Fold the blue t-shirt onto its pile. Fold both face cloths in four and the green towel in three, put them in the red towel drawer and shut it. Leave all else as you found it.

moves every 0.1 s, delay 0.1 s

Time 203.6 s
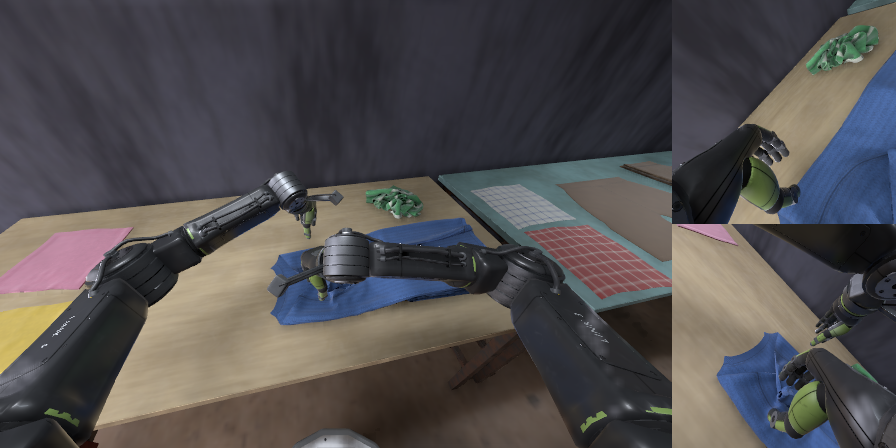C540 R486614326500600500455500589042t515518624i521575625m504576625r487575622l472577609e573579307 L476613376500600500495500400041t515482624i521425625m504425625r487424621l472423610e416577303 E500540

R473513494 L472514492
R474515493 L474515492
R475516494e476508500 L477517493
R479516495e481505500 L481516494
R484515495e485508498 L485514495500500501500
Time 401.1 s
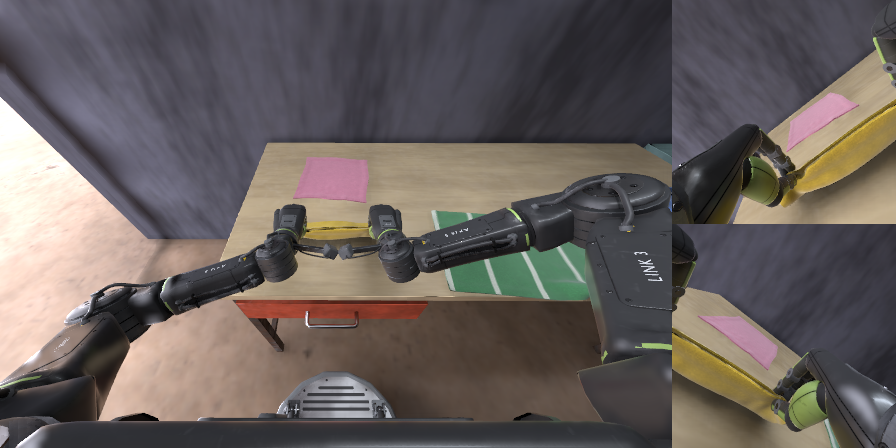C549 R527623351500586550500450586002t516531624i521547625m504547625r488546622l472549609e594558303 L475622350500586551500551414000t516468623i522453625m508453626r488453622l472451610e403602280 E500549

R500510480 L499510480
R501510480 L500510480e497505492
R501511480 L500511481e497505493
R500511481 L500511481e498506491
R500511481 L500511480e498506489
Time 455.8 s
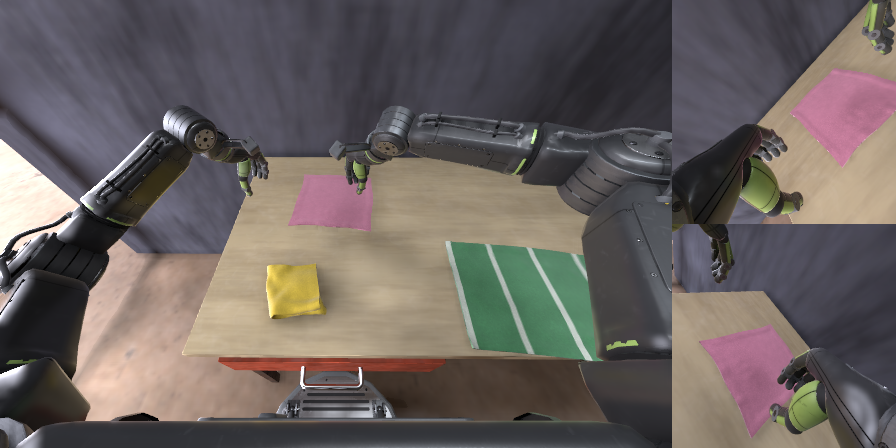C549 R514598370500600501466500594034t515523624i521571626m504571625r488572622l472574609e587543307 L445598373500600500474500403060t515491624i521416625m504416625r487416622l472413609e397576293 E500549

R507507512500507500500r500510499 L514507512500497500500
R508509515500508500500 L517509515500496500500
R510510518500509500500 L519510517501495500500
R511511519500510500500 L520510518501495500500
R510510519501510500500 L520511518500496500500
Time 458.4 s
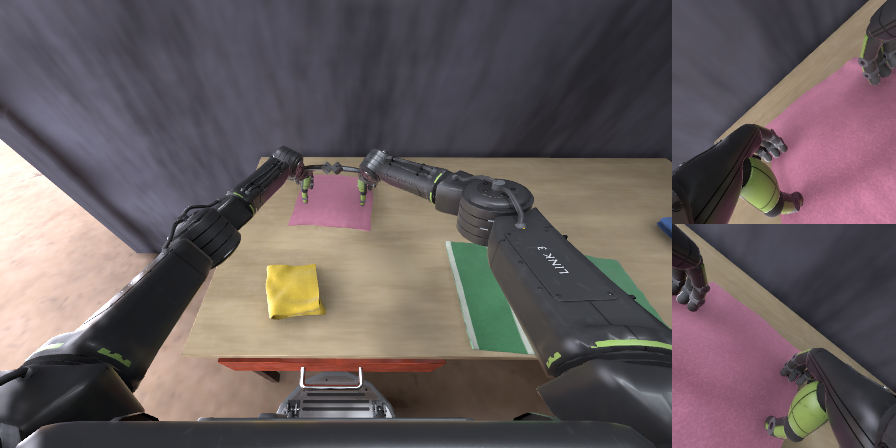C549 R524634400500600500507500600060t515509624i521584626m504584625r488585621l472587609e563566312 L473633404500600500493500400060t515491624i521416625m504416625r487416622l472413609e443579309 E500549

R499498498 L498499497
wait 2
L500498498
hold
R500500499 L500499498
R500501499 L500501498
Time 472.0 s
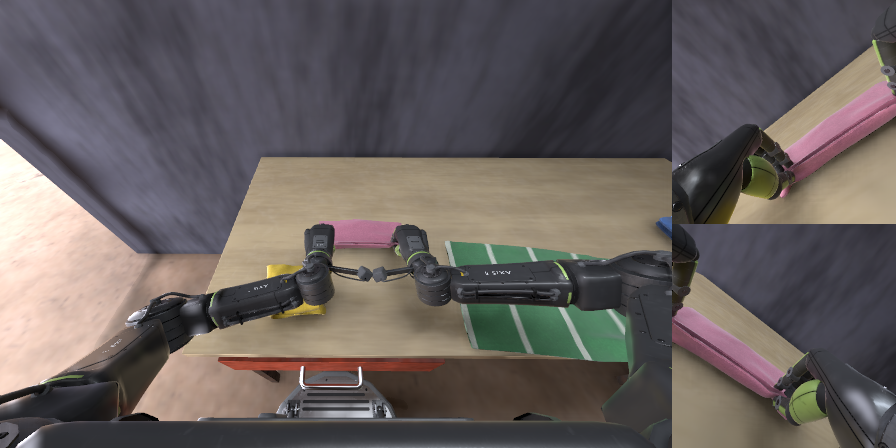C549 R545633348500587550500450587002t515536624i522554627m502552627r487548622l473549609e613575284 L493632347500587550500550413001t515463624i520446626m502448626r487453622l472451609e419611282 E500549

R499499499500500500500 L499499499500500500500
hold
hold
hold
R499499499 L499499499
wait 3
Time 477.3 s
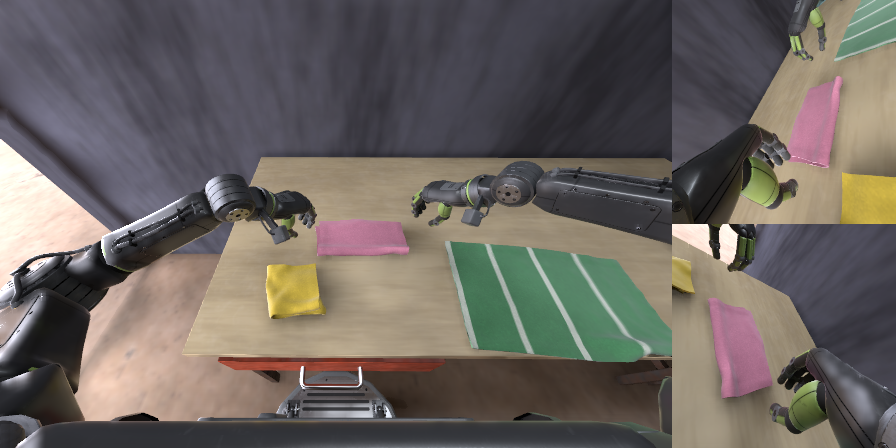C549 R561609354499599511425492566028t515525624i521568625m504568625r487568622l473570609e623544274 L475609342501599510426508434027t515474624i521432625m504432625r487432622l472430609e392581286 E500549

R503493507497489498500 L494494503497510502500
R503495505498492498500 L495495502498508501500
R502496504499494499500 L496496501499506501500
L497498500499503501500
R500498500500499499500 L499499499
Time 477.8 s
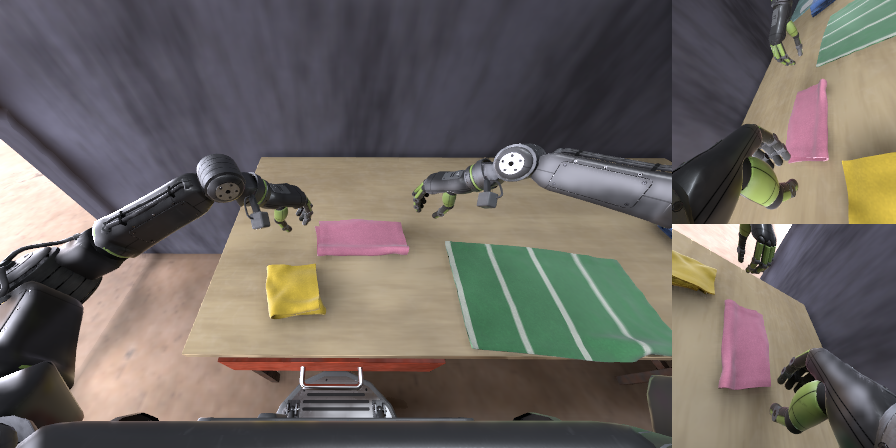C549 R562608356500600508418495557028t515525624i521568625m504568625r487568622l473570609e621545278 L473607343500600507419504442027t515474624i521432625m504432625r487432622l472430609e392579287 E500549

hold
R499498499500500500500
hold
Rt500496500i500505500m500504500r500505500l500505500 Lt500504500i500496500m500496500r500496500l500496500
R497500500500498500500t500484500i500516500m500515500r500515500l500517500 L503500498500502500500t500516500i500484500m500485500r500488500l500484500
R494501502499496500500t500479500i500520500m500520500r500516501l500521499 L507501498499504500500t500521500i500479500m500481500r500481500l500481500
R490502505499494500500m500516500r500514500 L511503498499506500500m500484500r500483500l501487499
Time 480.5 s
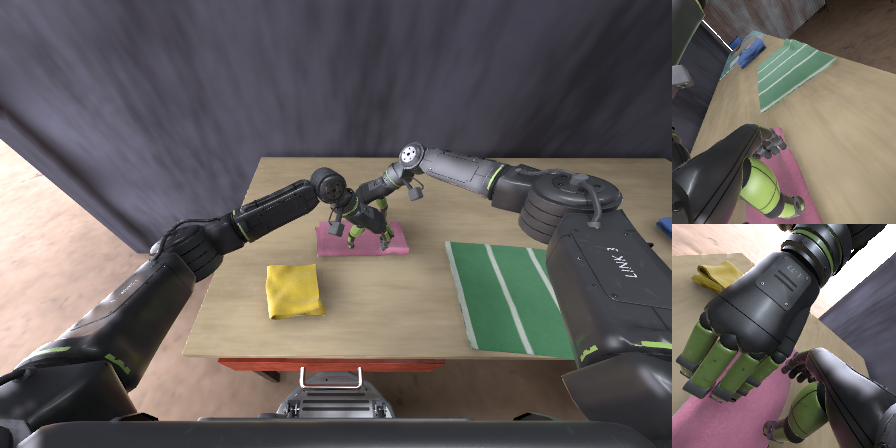C549 R523629366500600499400500500071t515504624i521589625m504590625r487590621l472592608e583561308 L521628341500600499400500500070t515496624i521410625m504410626r487410622l472408608e434587305 E500549

R496509497 L503508501
R498504497 L501504500501500500500
R499501498
hold
R499499499500499500500
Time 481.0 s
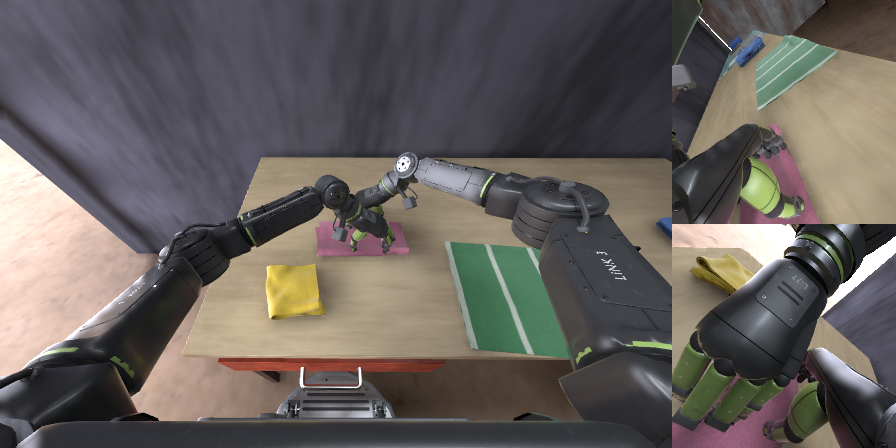C549 R522633365500600500400500500071t515504624i521589625m504590625r487590621l472592608e583563308 L522631342500600500400500500070t515496624i521410625m504410626r487410622l472408608e436588304 E500549

hold
hold
hold
R500500498 L499500499
R500502498 L499502499
R500504499 L500504499
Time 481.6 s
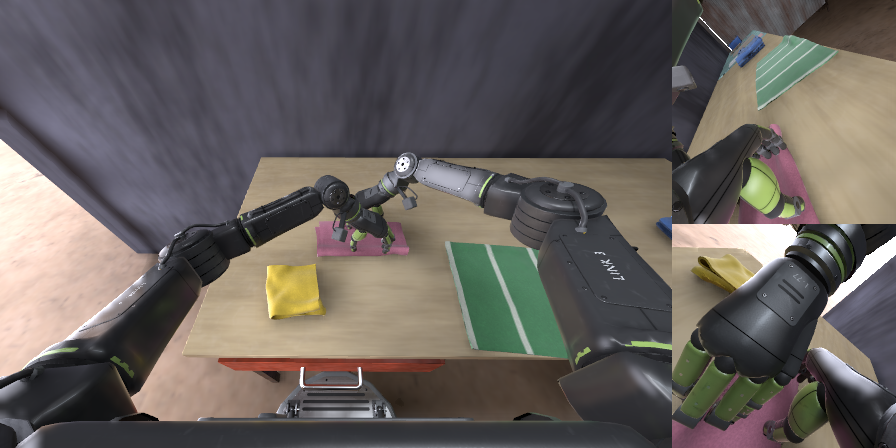C549 R522634365500600499400500499071t515504624i521589625m504590625r487590621l472592608e583564308 L522632342500600500400500500070t515496624i521410625m504410626r487410622l472408608e436589304 E500549

R499504500 L500504499
R499503499 L499504499
R499503498 L499504499
R499504498 L499504499
R499505499 L500504499
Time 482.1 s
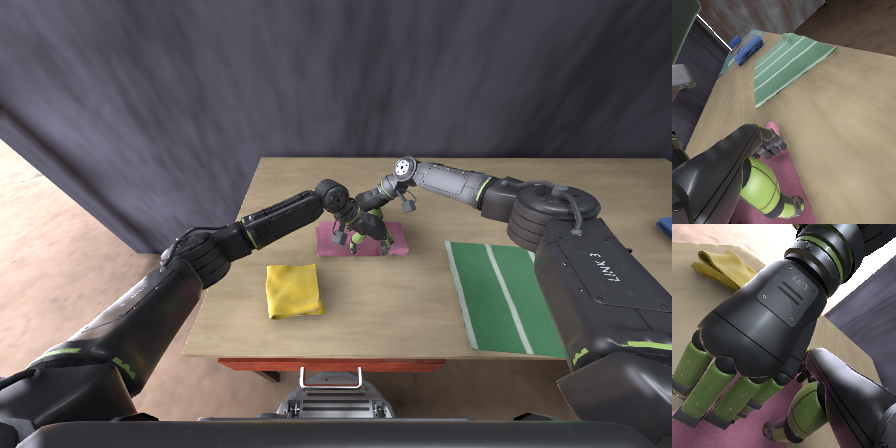C549 R522636365500600500400500499071t515503624i521589625m504589625r487590621l472592608e582565308 L522635342500600500400500500070t515496624i521410625m504410626r487410622l472408608e436590304 E500549

R499505499500500500500i500501500 L500504499
R500505499i499501501 L499504499
Rt500502501i499502501 L499504499
L499504499
Rm499501501 Lm501499500
Rt500501500i500503500r500499500l500499501 L499504499
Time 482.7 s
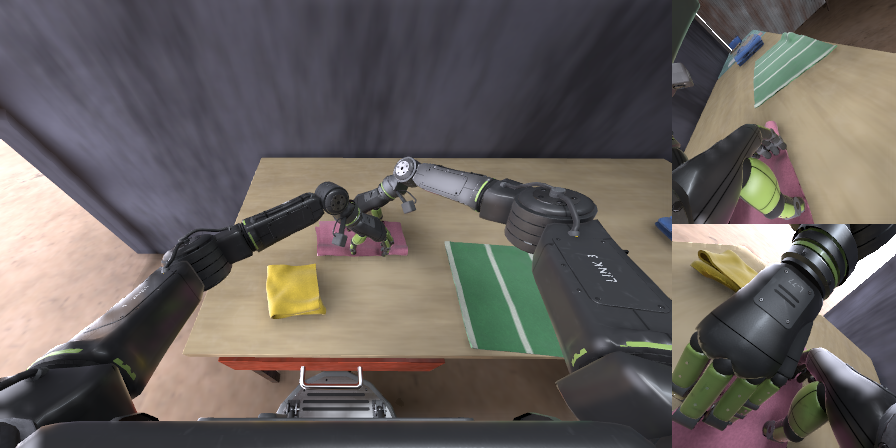C549 R522636366499600500400499499071t515503625i521589626m504589625r487590621l472592608e582566309 L522636342500600500400500500071t515497624i521411625m504411625r487410622l472408608e436591304 E500549

Rt500504500i500500499m500499500r500495500l500495501
Rt500509500i500497500m500497500
Rt500515500i500494500m500495500l500497500 Lt501495500i500503500m500503500r500503500l500504501
Rt501526498i499488500m500492500r500497500l499500499 L499504499t500494500i500505500m500505500r500505500l500507501
Rt502534494i499482499m500488499r500496500l499500499 Lt500494500
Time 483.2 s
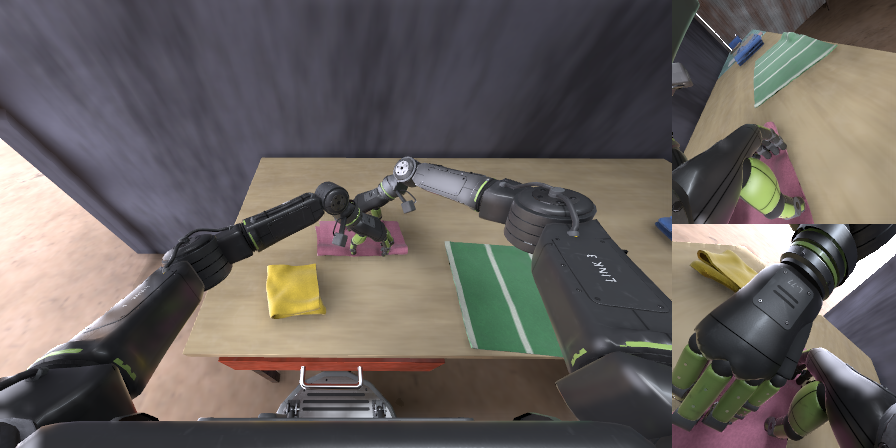C549 R522636366499600500400499499048t516520624i521582626m504584625r487584621l473582611e582566309 L523636343500600500400500500067t515495624i521414625m504413625r487414622l473414609e437591304 E500549

Rt502531492i499480497m500486498r500493500l499496498 Lt500494501i500505500m500505501r500505500l500505500
Rt501524491i500480496m500485498r500488500l499492498 L499505499t500493501i500505500m500505501r500505500l500504500
R501505498t501515494i500482496m500487498r500487500l499489498 Li500505500m500505501r500505500l500504500
Ri500486497m500490499r500489500l500491499 Lt501495500i500505500m500505500r500505500l500504500
Rt500510497i500487498m500492500r500492500l500493500 L499505498i500505500m500505500r500505500l500504500
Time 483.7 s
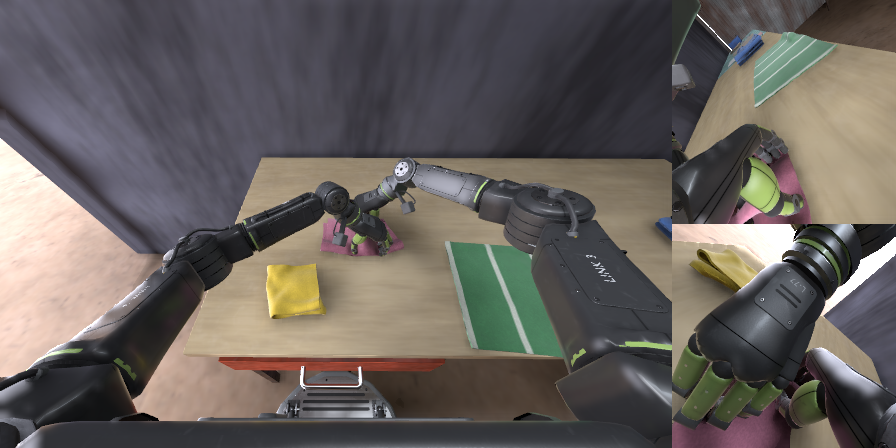C549 R522637366499600500400499499007t518544618i520566623m504566623r487569621l472571609e582566309 L523636343500600500400500500058t514493625i521420625m504418625r487420622l473420609e437591304 E500549

R502505499t500512496i500487497m500492500r500494500l500495500 L499504498i500505500m500505500r500505500l500504500
Rt500513495i500486496m500492499r500495500l500496500 Lt501500500i500505500m500505500r500505500l500504500
Rt501515493i500484495m500491498r500495500l500495500 L499505499i500505500m500504500r500505500l500504500
Li500505500m500504500r500505500l500505500
Rt501515493 Li500506500m500504501r500505500l500505500
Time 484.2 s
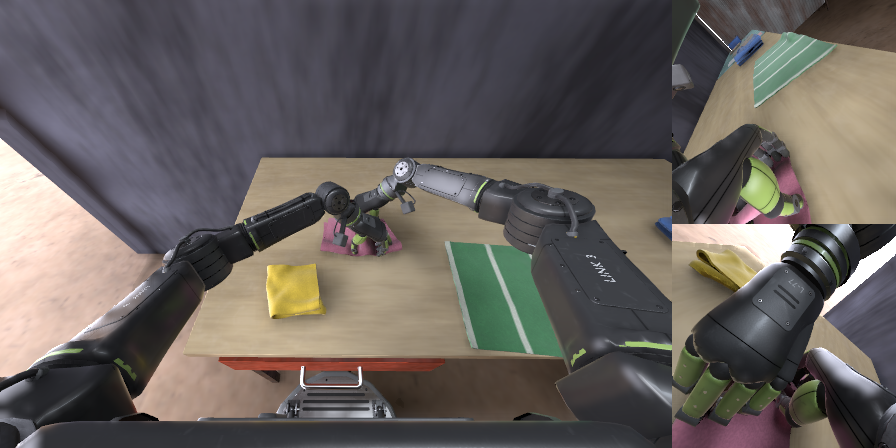C549 R521636366499600500400499499005t518544619i521564624m504563624r487561622l472562609e582566309 L523636343500600500400500500052t514493624i521428626m504425625r487429622l472428609e437591304 E500549

Rt500516493i499484495m501491498r500498500l500498500 Li500506500m500504501r500506500l500505500
Ri499483495 Li500506500m500504501r500506500l500505500
Rt501517492m500490497r500498500l500498500 Li500506500m500505500r500506500l500505500
Rt501518492i499482494r500498500 Li500506500m500505500r500506500l500505500
Rr500498500 Li500507499m500505500r500506500l500505500
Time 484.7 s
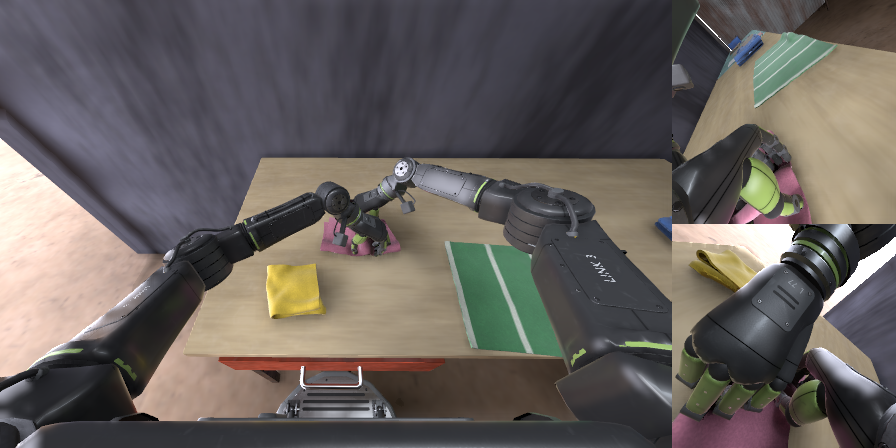C549 R521636366499600500400499499004t518543620i520564625m504562625r487559622l472560609e582566309 L523636343500600501400500500045t514493624i521436626m504432625r487437622l472435609e437591304 E500549

Rm501490497l500499500 Li500507499m500504500r500506500l500506500
Rt501519491i500482494r500498500 L498505499i500506500m500504501r500506499l500506500
Li500505500m500503501r500506499l500506500
R502506499i500481494m501489496l501499500 Li500505500m500504501r500506500l500506500
Li500506500m500504501r500505500l500506500
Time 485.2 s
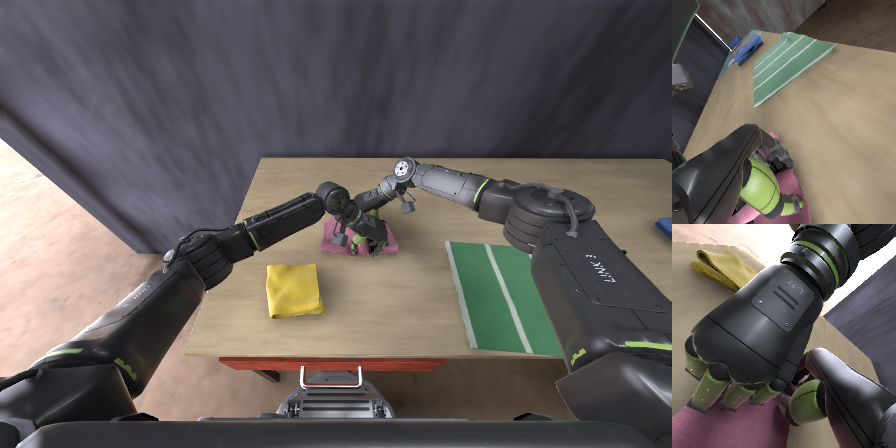C549 R521636366499600500400499499004t518543620i521564625m504562625r487557622l472559609e581566309 L523636343500600500400500500037t514493624i521444626m504438625r487445622l472444609e437591304 E500549

Ri499481493r500498499l500499500 Li500506500m500504501r500505500l501506500
R503505498t501520490i499481493m500489496l500499500 Li500506499m500505500r500506500l501505500
Li500506498m500505500
Lm500505500
R502506499t501521490 Lm500504501
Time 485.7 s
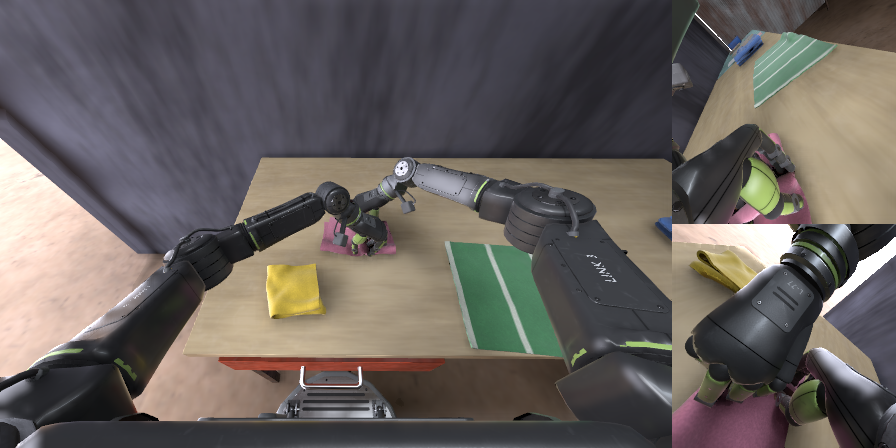C549 R521636366499600500400499499004t518543620i521563626m504561625r487556622l473557609e582566309 L523636343500600500400500500028t514493624i521454624m504447625r487453622l473451610e437591304 E500549

Lm500504501
Lm500504500
Lm500505500
R502505499i499480493 Lt501477498i499502499m500502499
Lt503464494i498508496m501504497
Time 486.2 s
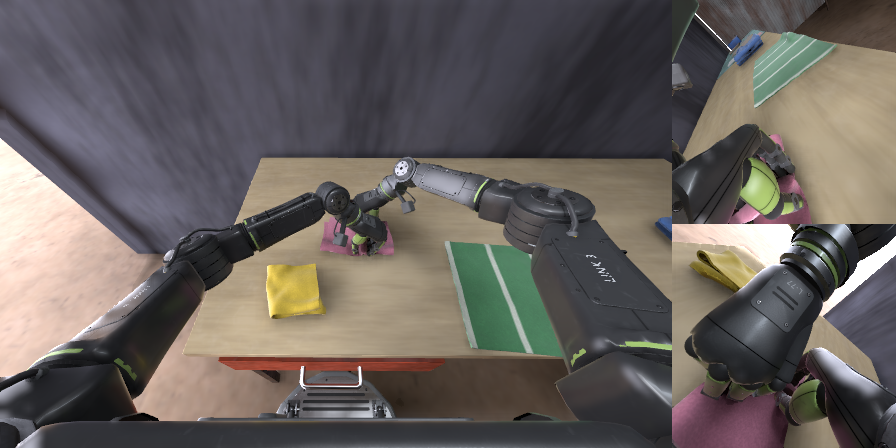C549 R521636366499600500400499499004t518543620i521563626m504561625r487556622l473557609e581566309 L523636343500600501400500500022t514491624i521454624m504453624r487453622l473451610e437591304 E500549

L498505499t504454488i498515493m501507496
R502506499m501489496l500499500 Lt504464489i498514493m501508497
Lt504467489m501510497
R502505499 Lt504465487i498514492
Lt504464487
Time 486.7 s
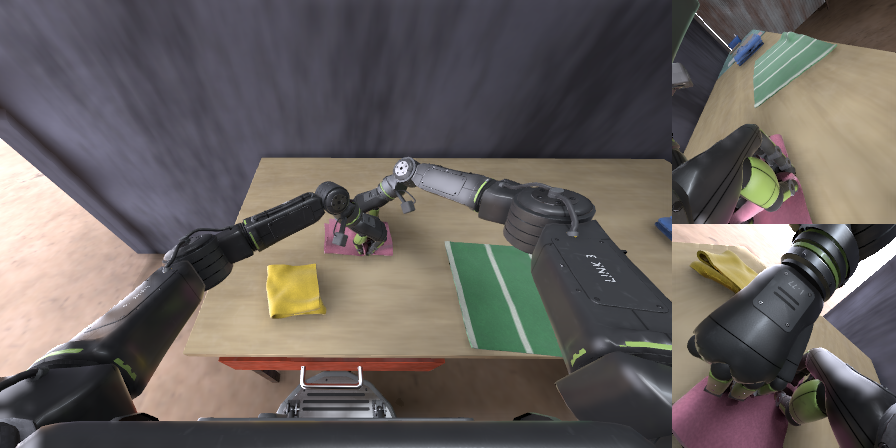C549 R521636366499600500400499499004t518543621i520563626m504561625r487556621l472557609e582566309 L523636343500600500400500500004t515475624i521456623m503454624r487453622l473451610e437591304 E500549

Lt504464486
hold
R502506499 Lt504464486i497515492
L499504499
hold
R502505499 L499505499
hold
Rr500499500
Rm500488496
hold
R502506499
Rt501522489r500499500
Ri500480492
R503505499
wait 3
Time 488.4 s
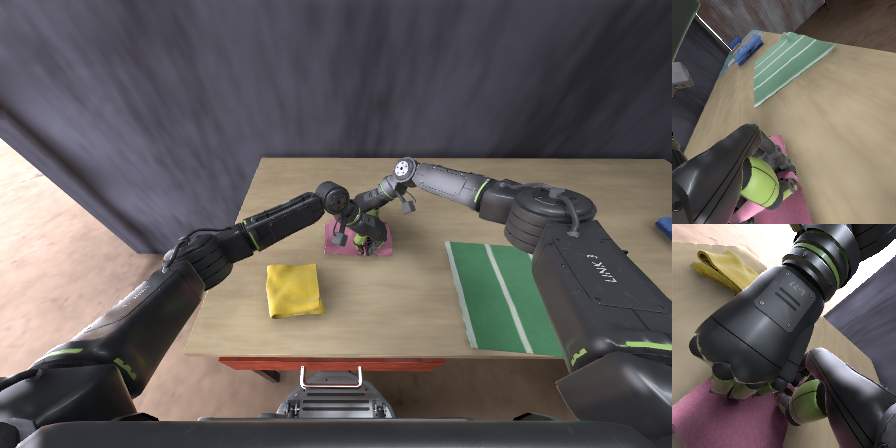C549 R521636366499600500400499499004t518543621i520563626m503560626r487555622l472557609e582566309 L523635343500600500400500500004t515473624i521455624m503454625r487453622l473451610e437591304 E500549

hold
L499504498
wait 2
R502502500 L499501498
R502499500 L499497498
R502493500 L499492498
R502487500500501499500m501488495r501499500l500499500 L499485498
R502481500 L499479498
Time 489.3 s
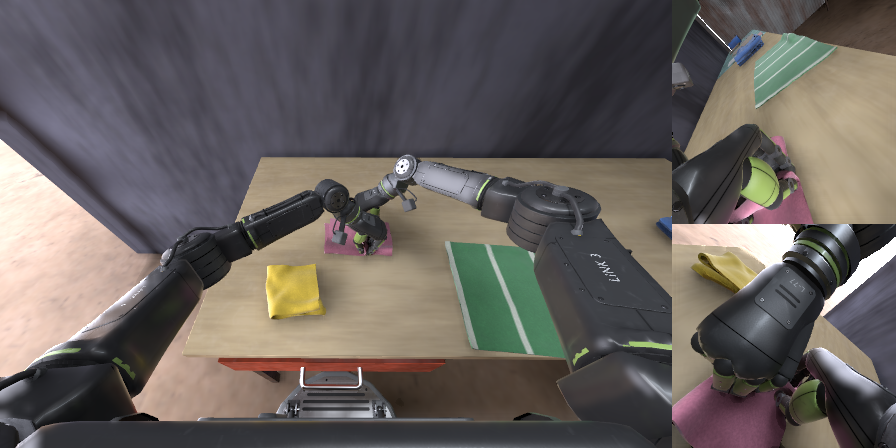C549 R522633365500600499400500499004t518543621i520563626m503560626r487555622l472556609e583564308 L522632342500600500400500500004t515473624i521455624m502454625r487453622l473451610e436589304 E500549

R502477500i500479492 L500477497
R503476500 L501476497499499500500
R504477500500500499500t501523489 L503476498
R506477501 L505478498
R507477501r500499500e503486500 L507478498
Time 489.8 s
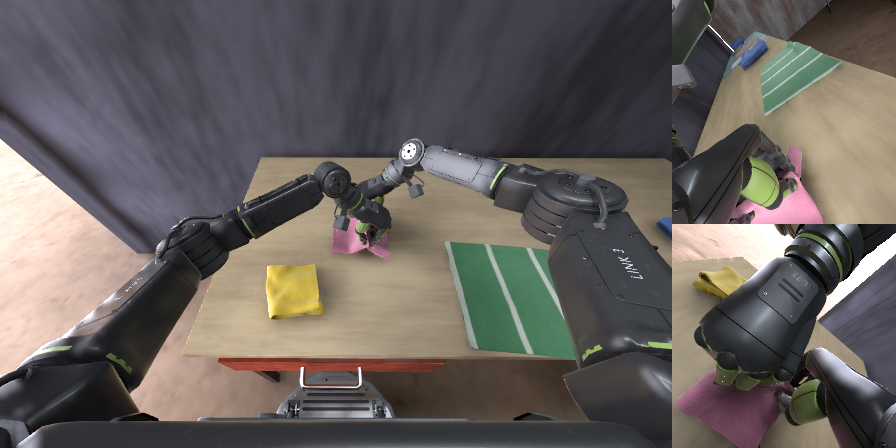C549 R525621365501600499400501499004t518543621i521563626m503560626r488555622l472556609e586558307 L524619341500600499400500499004t515473624i521455624m502454625r487452622l473451610e436584306 E500549

R509477501501501500500 L509478498
R510477500 L510478498
R511479500r500499499 L511480498
R513482501500500499500 L513482498500500499500
R515485501500500496500 L514485498500500496500
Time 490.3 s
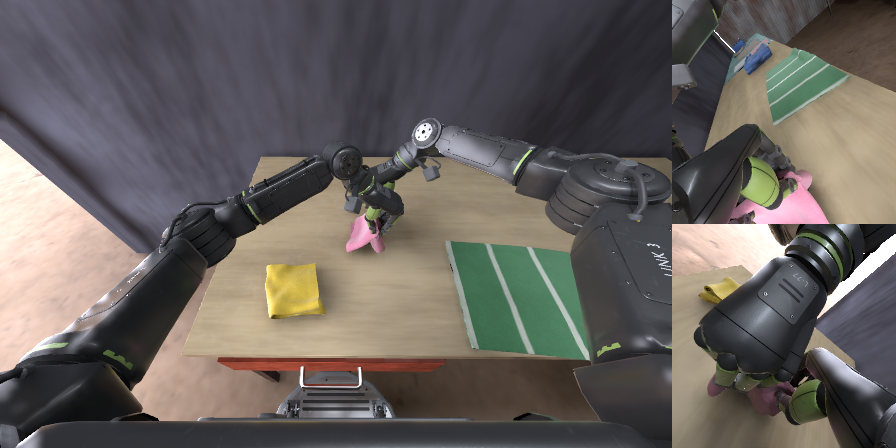C549 R530611365501600500400501500004t518543621i521563626m503560626r488554622l472556609e590552306 L529609342501600499400501499004t515473624i521455624m502454625r487452622l473451610e442578309 E500549

R517487501500501493500r500499500 L516488498500500493500
R518490500500501491500 L518491498500500492500
R520491501501500491500 L520493498500500492500e510501499
R521493501501500491500t501524488 L521494497500500491500
R521493501501501491500m501488495l500499500 L520494498500500491500
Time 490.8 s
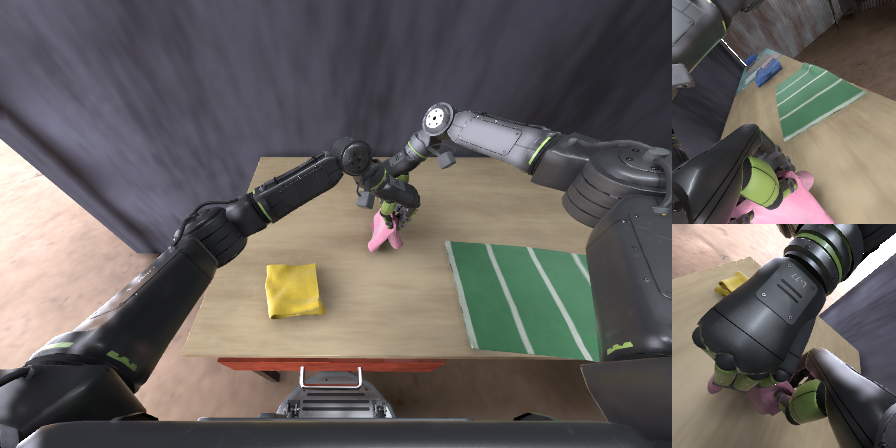C549 R541607366516599500401516500004t519542621i521563626m503560626r488554622l472556609e591546304 L540605342515599499401515499004t515473624i521454624m502453626r487452622l473451610e446579309 E500549

R518494500500501492500 L518494497500500493500
R515493500500500494500 L515494497500499494500
R511495501501500495500e498493500 L511496497500499495500
R508496501501500496500 L508497498500500496500
L504498498
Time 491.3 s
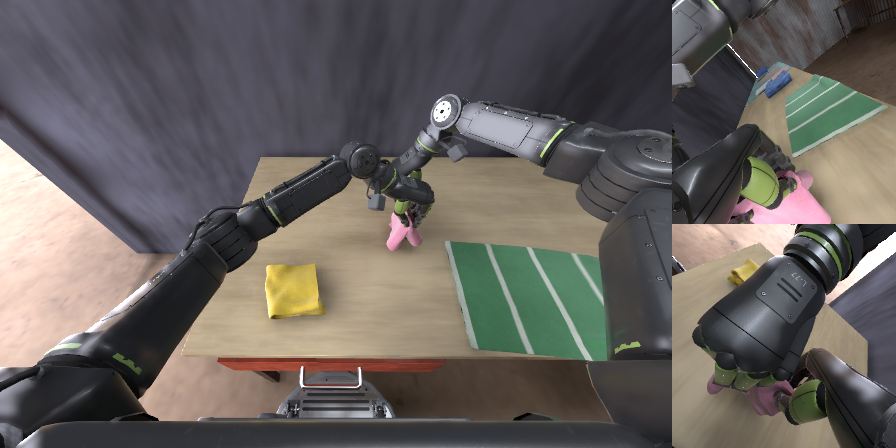C549 R548604366526597500403526499004t519542622i522562626m504559626r488553622l472555609e592543303 L548603342525597499403525499003t514472624i521454624m502453626r487452622l473451610e450581308 E500549

R501498500r500499500
hold
L500499497
hold
hold
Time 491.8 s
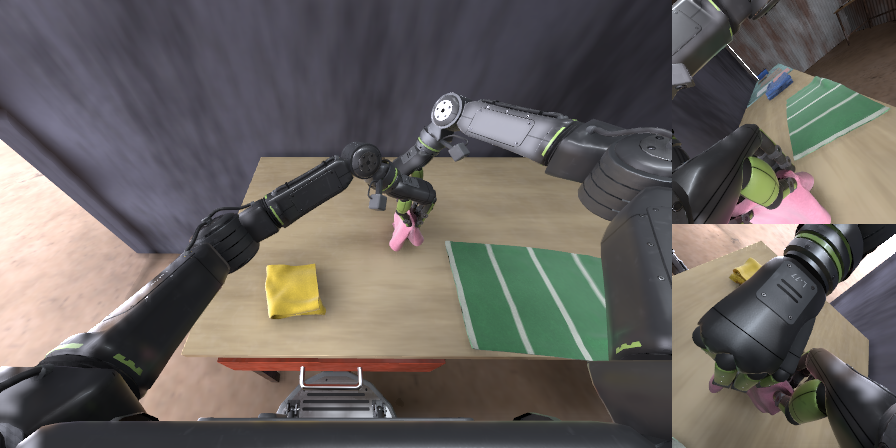C549 R549604366526596500404526499004t519542622i522562626m504559626r488553622l472555609e592543303 L548603342525597499403525499003t514472624i521454624m502453626r487452622l473451610e451581308 E500549

hold
hold
hold
hold
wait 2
R500498501501501497500 L500499498500500497500
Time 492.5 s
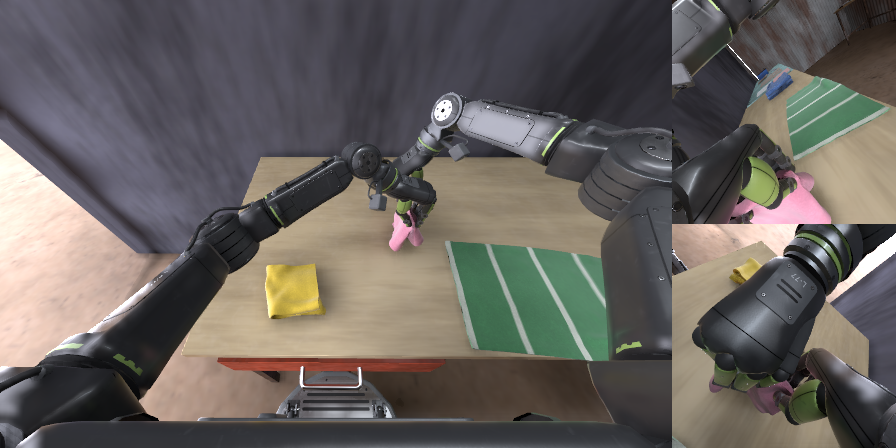C549 R549604365526596500404526499004t519542622i522562626m504559626r488553622l472555609e592543303 L548603342525597499403525499003t514472624i521454624m502453626r487452622l473451610e451581308 E500549

R500498501501501495500 L500499498500500495500
R500498500501500493500i498479492 L500499498500500492500
R500497500501500490500 L500499498501500490500
R501498500501500487500 L500500497500499488500m503510494
R501498500501500486500t501526487m501489495 L501500497500499485500
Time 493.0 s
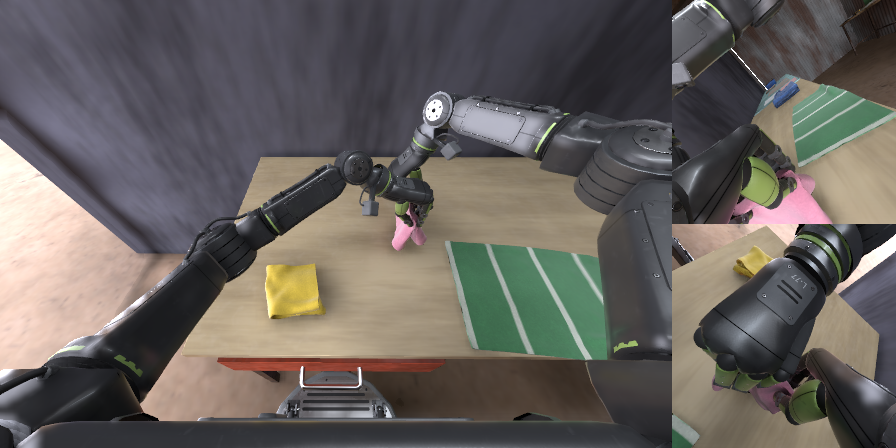C549 R550604365543590500410543500004t518541622i519562626m503558626r488553622l472555609e588540305 L550603342542591500409542499003t514471624i522454624m503452626r487452622l473451610e448588305 E500549

R501498500501501485500 L501501498500500484500
R501498501501501485500m501489495 L501501498500500485500
R499500500501500485500e478492507 L500502498500500485500
R497501500501500486500i501479492l500499500 L497504498500499485500
R494504500501500489500r500499500 L494506498500499489500
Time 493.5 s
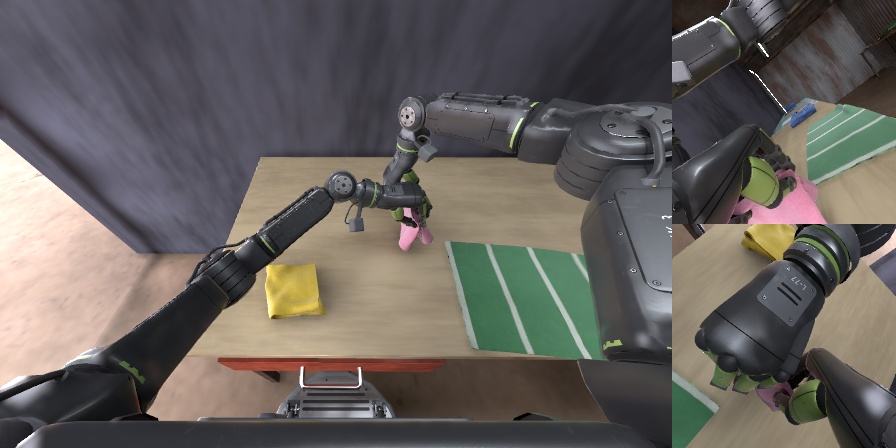C549 R551605365564577500423564500004t518540623i520561626m504558626r488553622l472554609e579536308 L551603342564577500423564500003t514470624i522453625m503451627r487452623l473451610e447601297 E500549

R491507500501500493500m501489495 L490509498500500494500
R487510500t500528486 L487511498500500497500
R484511500500500498500 L485513499500500498500
R483512499500500498500 L483513499500500498500
R482512499 L482513499
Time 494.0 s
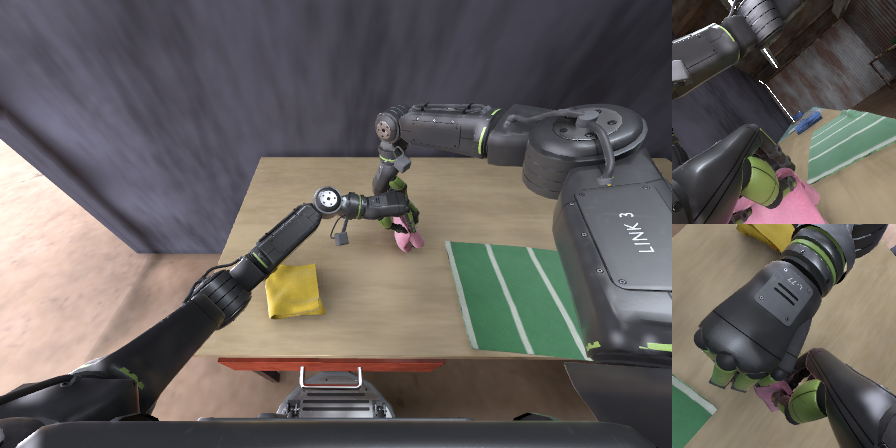C549 R545611366569572500428569500004t520540623i523561626m504557626r488552622l472554609e571539311 L544610342569572500428569500003t515470623i522452625m503451627r487452623l473451610e443607292 E500549

R482511499 L482511498
R482510499500500501500 L481511498500500501500
R481509499500500502500 L481510499500500502500
R481508499501500503500e486506503 L481509499500500503500e485500498
R481509499501500503500 L481509498e485500498
